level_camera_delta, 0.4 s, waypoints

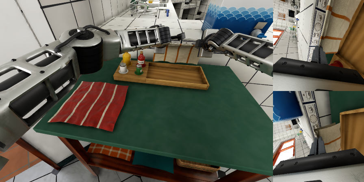R 325 236 606, 15 44 89, -8 90 -43, 2. L 127 235 641, 16 44 88, -8 90 -43, 2. Base. Head 15 42. Camera 1156, 0 67 74, 100 0 0

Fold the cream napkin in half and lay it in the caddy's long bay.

R500507500501501500500 L500507500500500500501 B500500500 E499500
